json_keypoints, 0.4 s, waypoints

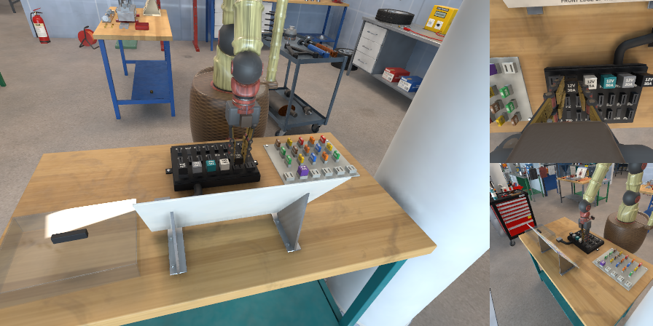R 487 -15 95, 1 0 -100, 13 -99 1, 27. Camera 1174 -132 606, -77 16 -61, 13 99 9
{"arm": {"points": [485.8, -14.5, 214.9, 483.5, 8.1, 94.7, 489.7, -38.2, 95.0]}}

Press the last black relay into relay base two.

{"arm": {"points": [485.3, -15.1, 197.4, 484.9, -5.7, 77.3, 487.6, -25.5, 77.4]}}
